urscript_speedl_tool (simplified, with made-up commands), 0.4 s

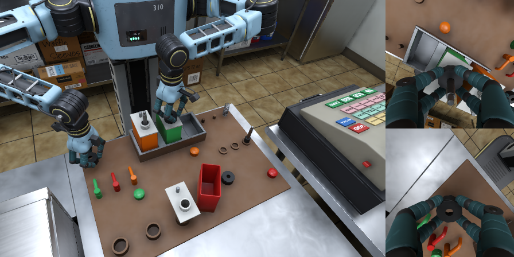R -260 648 420, 0 100 0, 31 0 95, 18, tips 19 -18 129, 19 17 130, -19 17 130, -19 -18 129. L -20 543 533, 0 100 1, -55 1 -83, 15, tips 22 15 128, 19 -17 129, -19 -12 128, -19 17 129. Base. Camera 703, 7 75 66, 100 -9 0

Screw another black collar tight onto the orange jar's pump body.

right: speedl(in_tool([-0.003, 0.001, -0.041, 0.00, 0.00, 0.00]), a=5)
right: rq_move(247)
right: set_thumb([0.000, 0.000, 0.000])
right: set_index([0.000, 0.000, 0.000])
right: set_middle([0.000, 0.000, 0.000])
right: set_ring([0.000, 0.000, 0.000])
left: speedl(in_tool([0.001, 0.001, -0.003, 0.00, 0.00, 0.00]), a=5)
left: rq_move(203)
left: set_thumb([0.008, 0.041, 0.013])
left: set_index([-0.008, -0.082, 0.035])
left: set_middle([-0.008, -0.062, 0.025])
left: set_ring([-0.008, 0.078, 0.035])
set_base([0.000, 0.000, 0.000])
